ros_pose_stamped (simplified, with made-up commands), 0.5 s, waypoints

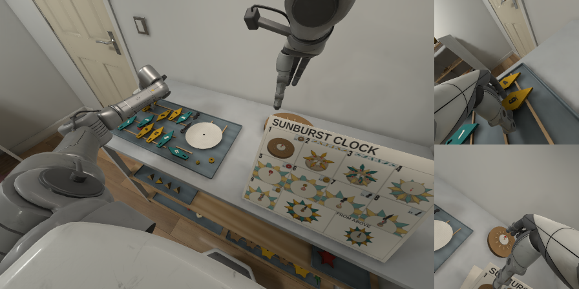R 531 55 1181, 0 0 -100, 100 0 0, 104, tips 9 -10 133, 25 112 135, 7 113 135, -11 113 131. L 620 701 866, 0 0 -100, -1 -100 0, 16, tips 16 -27 122, 18 -72 123, 7 -47 77, -11 -43 69. Base. Head 26 49. Camera 126 37 1402, 59 29 -76, 44 -90 0
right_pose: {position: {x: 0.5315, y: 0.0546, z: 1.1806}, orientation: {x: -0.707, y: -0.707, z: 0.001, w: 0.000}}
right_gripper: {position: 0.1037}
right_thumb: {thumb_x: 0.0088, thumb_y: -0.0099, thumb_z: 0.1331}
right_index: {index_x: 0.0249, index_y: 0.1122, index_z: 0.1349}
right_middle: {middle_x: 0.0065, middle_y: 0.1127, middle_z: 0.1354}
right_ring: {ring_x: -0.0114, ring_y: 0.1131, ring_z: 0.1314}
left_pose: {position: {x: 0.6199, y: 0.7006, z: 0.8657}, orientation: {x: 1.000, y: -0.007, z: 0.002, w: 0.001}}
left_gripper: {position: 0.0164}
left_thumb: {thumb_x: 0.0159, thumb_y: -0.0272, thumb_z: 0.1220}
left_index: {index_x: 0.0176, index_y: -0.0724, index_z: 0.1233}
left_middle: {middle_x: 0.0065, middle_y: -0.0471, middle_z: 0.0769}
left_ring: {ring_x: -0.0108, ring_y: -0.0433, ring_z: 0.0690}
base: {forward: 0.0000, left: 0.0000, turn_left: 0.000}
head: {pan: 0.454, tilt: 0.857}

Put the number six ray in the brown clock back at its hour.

right_pose: {position: {x: 0.5313, y: 0.0546, z: 1.1807}, orientation: {x: -0.707, y: -0.707, z: 0.002, w: -0.001}}
left_pose: {position: {x: 0.6244, y: 0.6440, z: 0.9147}, orientation: {x: 0.992, y: -0.123, z: 0.005, w: 0.000}}
left_gripper: {position: 0.0015}
left_thumb: {thumb_x: 0.0159, thumb_y: -0.0322, thumb_z: 0.1210}
left_index: {index_x: 0.0179, index_y: -0.0685, index_z: 0.1222}
left_middle: {middle_x: 0.0065, middle_y: -0.0472, middle_z: 0.0712}
left_ring: {ring_x: -0.0107, ring_y: -0.0443, ring_z: 0.0631}
